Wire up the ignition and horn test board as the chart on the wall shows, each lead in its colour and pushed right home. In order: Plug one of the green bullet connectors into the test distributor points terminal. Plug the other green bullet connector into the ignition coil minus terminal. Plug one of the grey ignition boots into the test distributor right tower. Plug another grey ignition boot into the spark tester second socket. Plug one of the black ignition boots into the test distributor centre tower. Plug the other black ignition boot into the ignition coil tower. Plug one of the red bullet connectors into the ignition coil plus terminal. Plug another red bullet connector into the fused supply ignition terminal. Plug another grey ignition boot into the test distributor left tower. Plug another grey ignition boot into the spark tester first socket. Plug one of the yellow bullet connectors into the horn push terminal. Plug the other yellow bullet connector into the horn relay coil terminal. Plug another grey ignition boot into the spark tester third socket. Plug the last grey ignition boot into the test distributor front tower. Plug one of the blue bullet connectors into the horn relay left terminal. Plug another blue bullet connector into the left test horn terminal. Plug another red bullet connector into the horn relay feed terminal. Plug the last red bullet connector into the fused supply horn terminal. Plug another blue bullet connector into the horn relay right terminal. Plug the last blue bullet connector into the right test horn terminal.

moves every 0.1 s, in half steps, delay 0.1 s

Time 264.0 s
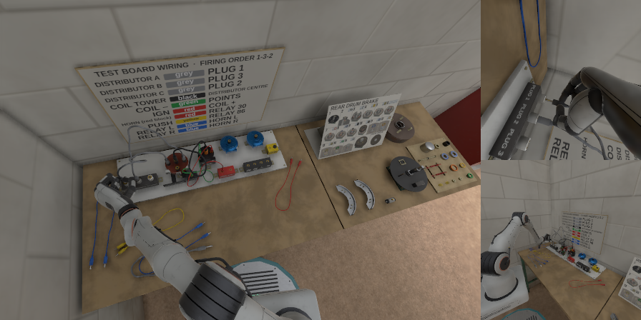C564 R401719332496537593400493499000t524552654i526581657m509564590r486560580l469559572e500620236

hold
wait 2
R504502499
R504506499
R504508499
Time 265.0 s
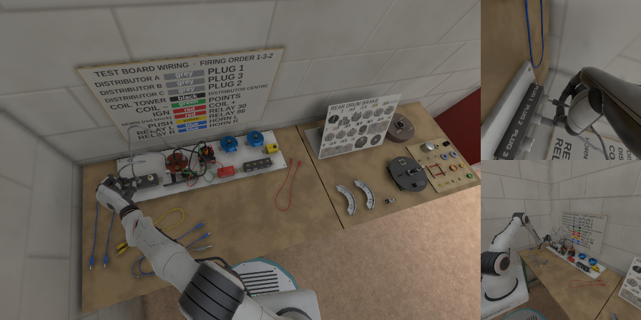C564 R402721332496537593400493499000t524552654i526581657m509564590r486560580l469559572e500621237

R506516498
R506518498
R506522498
R508524498
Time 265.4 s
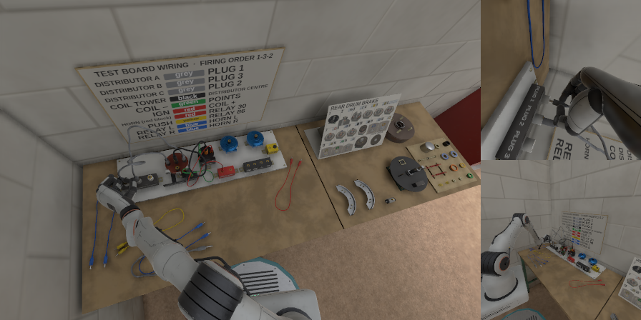C564 R401721332496537593400492499000t523552654i526581657m509564590r486560580l469559572e499622237

R508526498
R506524498
R506522498
R508520498
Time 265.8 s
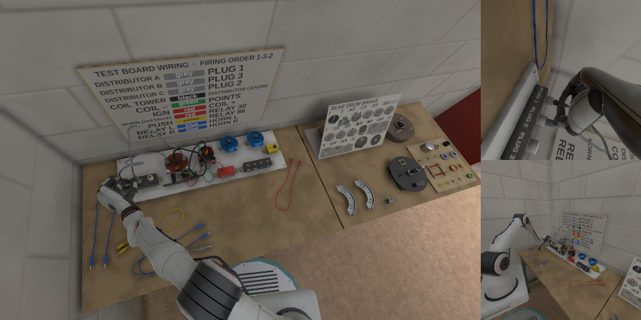C564 R401724332496537593400493499000t523552654i526581656m509564590r486560580l469559572e499624237

R508524498
R508524498
hold
hold
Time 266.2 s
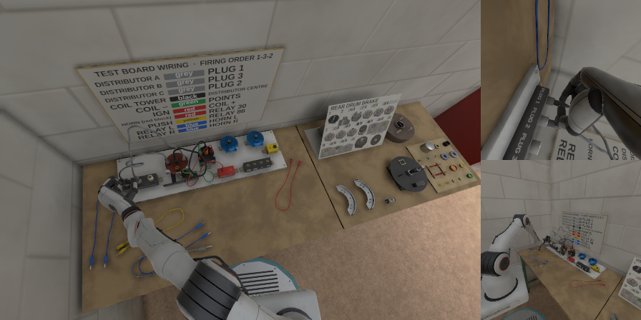C564 R401725331496537593400492499000t521553654i526581656m509564590r486560580l469559572e498624238

hold
R504508499t505516492i503484491
R502498499500500500500t502506497i501493497
R502496499t500499500i500500501
R504496499i500501500
